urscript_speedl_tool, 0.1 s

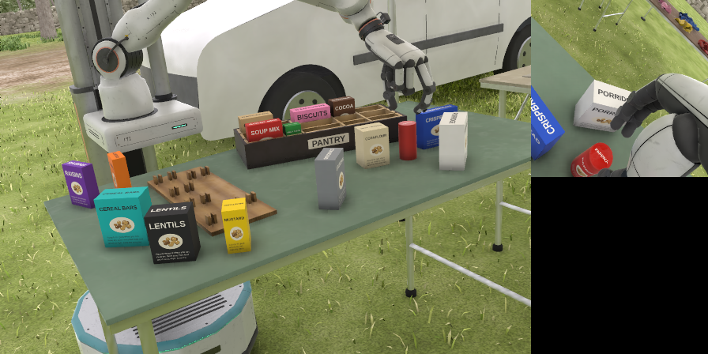R 320 345 1358, 0 100 0, 68 0 -73, 59, tips 21 26 177, 33 107 178, 9 106 178, -14 58 94, -30 56 84. Base. Camera 491, -4 34 94, 99 12 0

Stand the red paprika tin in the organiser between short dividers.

speedl(in_tool([-0.002, -0.003, 0.011, 0.00, 0.00, 0.00]), a=5)
rq_move(144)
set_thumb([0.000, 0.000, 0.000])
set_index([0.000, 0.000, 0.000])
set_middle([0.000, 0.000, 0.000])
set_ring([0.000, 0.000, 0.000])
set_little([0.000, 0.000, 0.000])
set_base([0.000, 0.000, 0.00])
